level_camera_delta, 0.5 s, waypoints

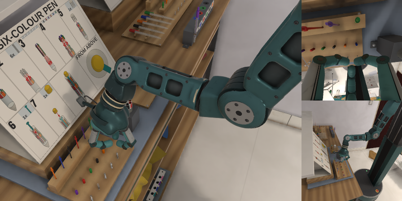R -95 692 495, 3 100 0, 88 -3 48, 13, tips 0 -15 136, 13 7 136, -12 7 136. Base. Camera 760, 0 73 69, 100 0 0

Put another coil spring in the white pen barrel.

R505516481499485504501t500500500i500500500m501500500 B500500500
